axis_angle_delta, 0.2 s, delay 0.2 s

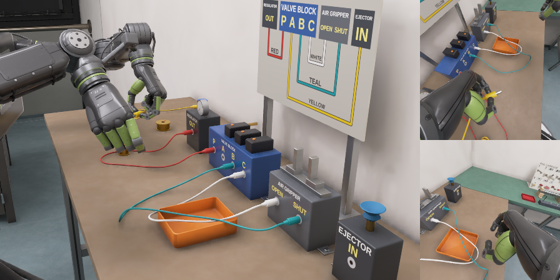R 453 -435 195, 41 8 -91, 19 -98 0, 13, tips 17 27 106, 17 67 108, 7 43 74, -10 40 66, -21 39 60. L 444 -114 152, -43 -19 -88, -79 54 27, 2, tips 18 -34 106, 19 -57 107, 6 -45 62, -10 -43 56, -22 -41 51. Base. Camera 471 -1218 508, 13 92 -36, 99 -14 0

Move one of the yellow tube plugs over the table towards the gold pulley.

right position: 0.0 0.0 0.0; thumb: 0.0 -0.1 0.0; index: 0.0 0.0 0.0; middle: 0.0 0.0 0.0; ring: 0.0 0.0 0.0; little: 0.0 0.0 0.0
left position: -5.2 -8.2 -1.9; rotation: -0.39 -0.35 -0.85 18.8; gripper: 0.0; thumb: 0.1 -1.1 -0.6; index: 0.2 1.1 -0.7; middle: 0.0 0.0 0.0; ring: 0.0 0.0 -0.1; little: 0.0 0.0 0.0
base: 0.0 0.0 0.0
